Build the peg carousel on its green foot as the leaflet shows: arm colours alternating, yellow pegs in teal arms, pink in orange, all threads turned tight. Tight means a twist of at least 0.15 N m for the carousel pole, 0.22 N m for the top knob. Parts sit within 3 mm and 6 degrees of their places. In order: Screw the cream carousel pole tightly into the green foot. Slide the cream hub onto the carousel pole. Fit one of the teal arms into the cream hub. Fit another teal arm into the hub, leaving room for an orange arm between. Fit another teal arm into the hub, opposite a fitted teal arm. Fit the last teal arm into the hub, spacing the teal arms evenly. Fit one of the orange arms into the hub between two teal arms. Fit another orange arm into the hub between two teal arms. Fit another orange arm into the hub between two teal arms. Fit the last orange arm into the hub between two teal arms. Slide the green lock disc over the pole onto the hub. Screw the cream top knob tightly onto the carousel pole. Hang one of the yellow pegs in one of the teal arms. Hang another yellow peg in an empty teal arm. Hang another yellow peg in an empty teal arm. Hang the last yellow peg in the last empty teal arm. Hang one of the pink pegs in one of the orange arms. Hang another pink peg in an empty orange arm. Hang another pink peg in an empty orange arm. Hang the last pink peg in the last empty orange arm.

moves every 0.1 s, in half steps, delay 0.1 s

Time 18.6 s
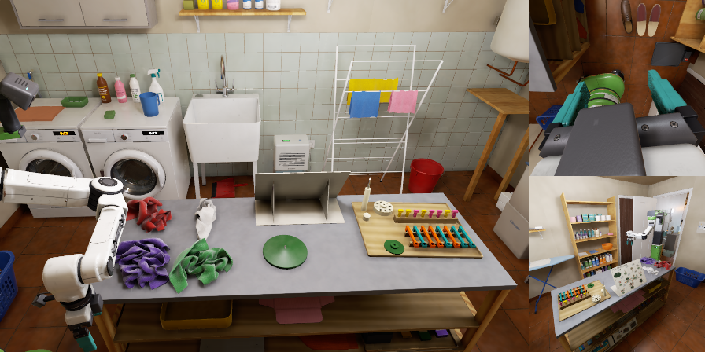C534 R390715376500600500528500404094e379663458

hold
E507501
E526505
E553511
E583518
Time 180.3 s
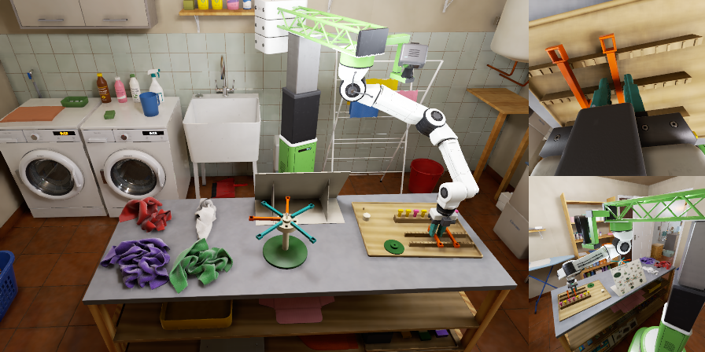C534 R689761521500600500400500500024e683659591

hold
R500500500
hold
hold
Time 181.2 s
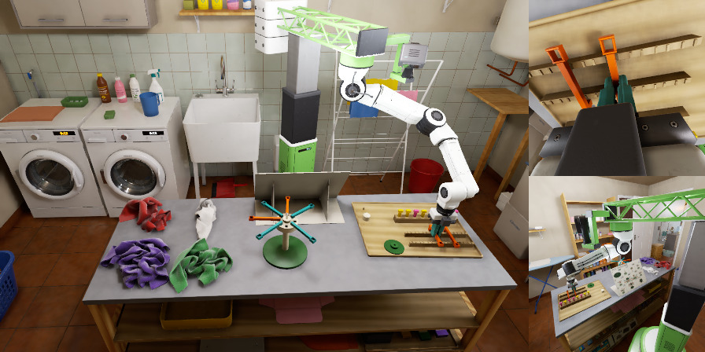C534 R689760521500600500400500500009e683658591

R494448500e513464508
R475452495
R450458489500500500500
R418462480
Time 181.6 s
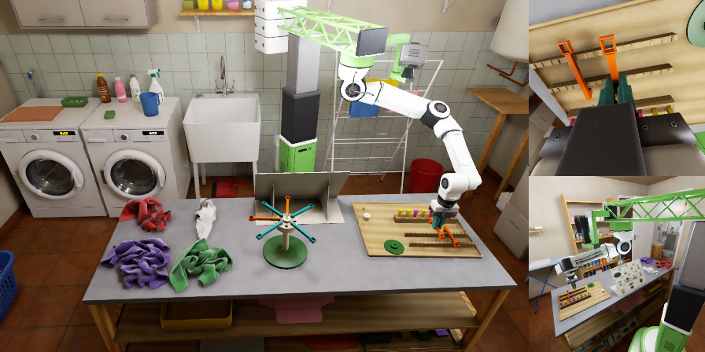C534 R685748521500600500400500500009e686650593

R395462473e495472466
R383464470500502500500e490474455
R379466472e485476446
R377466470e478482440
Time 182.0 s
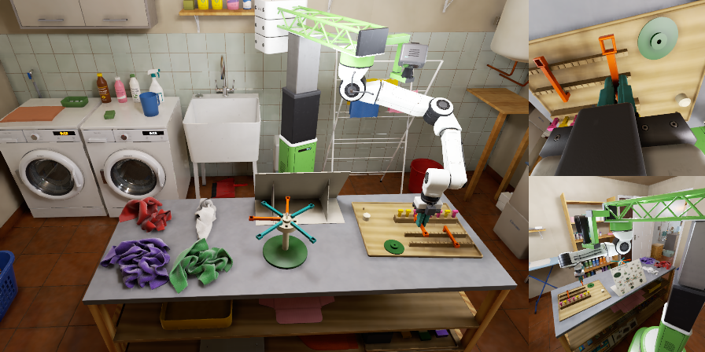C534 R663741515500600500400500501009e685645587

R375468471501502502500e473486435
R377466470e468484433
R377466470500502500500
R377466470500502500500
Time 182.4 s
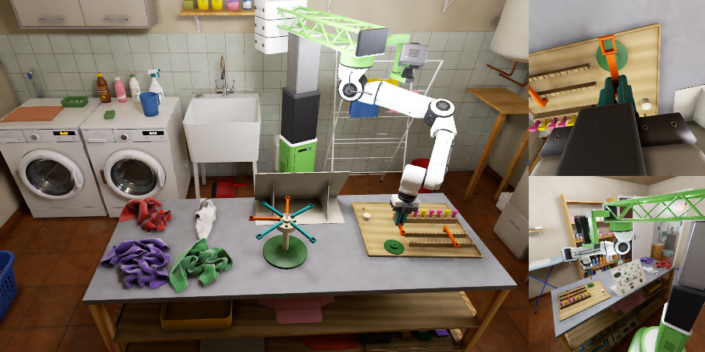C534 R636733509500600500400500502009e679641573

R377468470500502500500e446496425
R377468470e439490423
R377468470501502502500e434490425
R377468470e429490428
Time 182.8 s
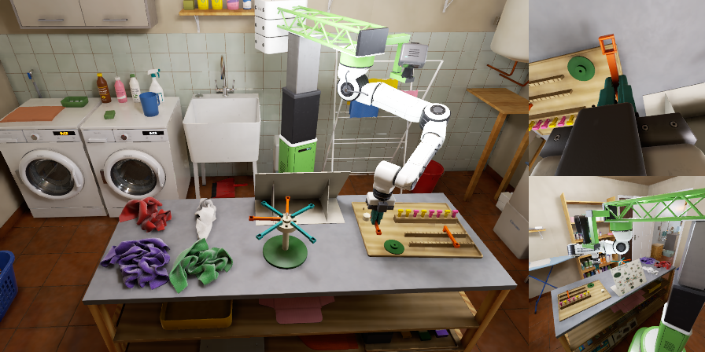C534 R613727503500600500400500503009e668639557

R377466470500502500500
R377466470
R377468470498502501500e409496439
R377470470498504501500e404492445
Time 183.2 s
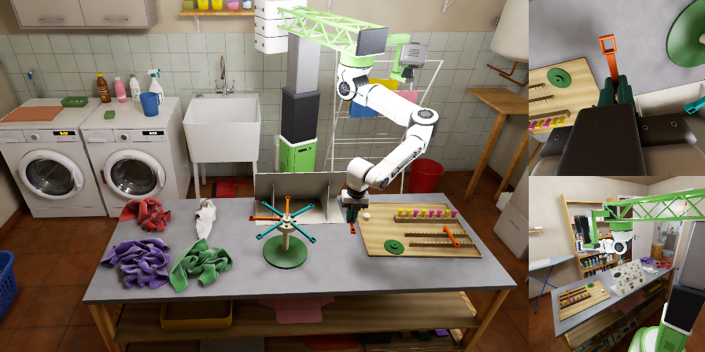C534 R586720496500600501400500504009e651638541

R377470470e397492449
R377474470e391496455
R375476471e387498463
R375478471500502500500e383496470
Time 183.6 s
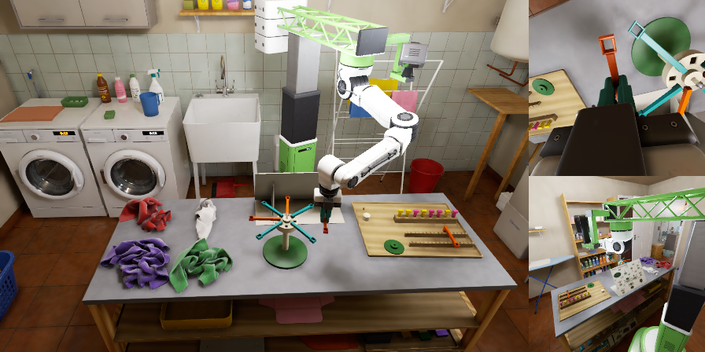C534 R556713489500600500400500506009e629636530

R377482470e375498477
R388488473498502501500e382502487
R405496478e400506496
R436512485e427514501
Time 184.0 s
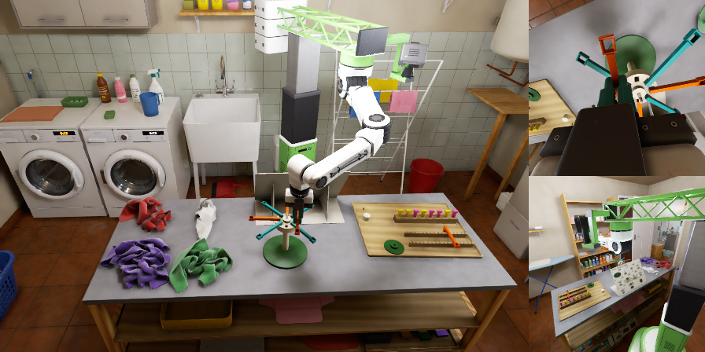C534 R531710483500600501400500507009e602636525

R463522491
R486530494
R497534499
R502520499
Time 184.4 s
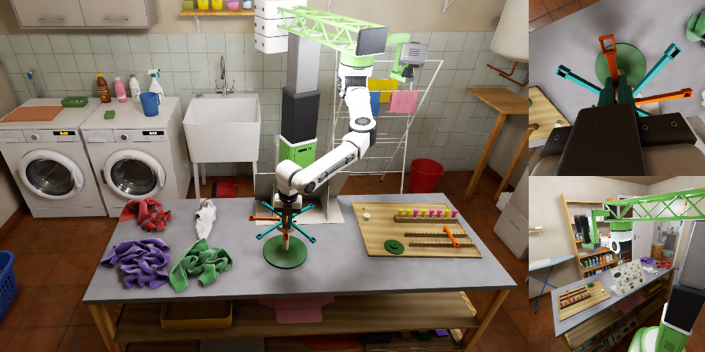C534 R523716481500600500400500507009e591640526

hold
R500500500
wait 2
R501504502500498500500
R501508502
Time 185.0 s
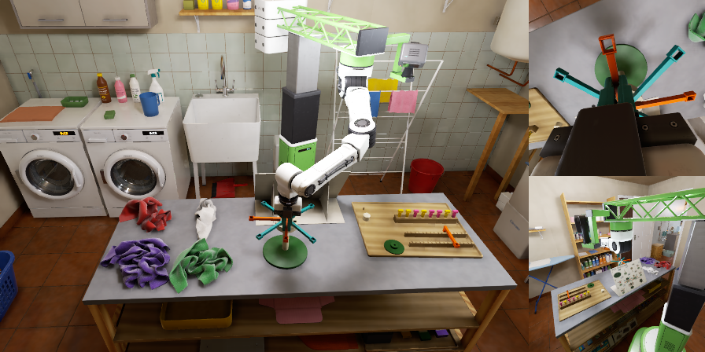C534 R523717481500600500400500507009e591641526

R500510500
R500510500
R500508500
R500508500
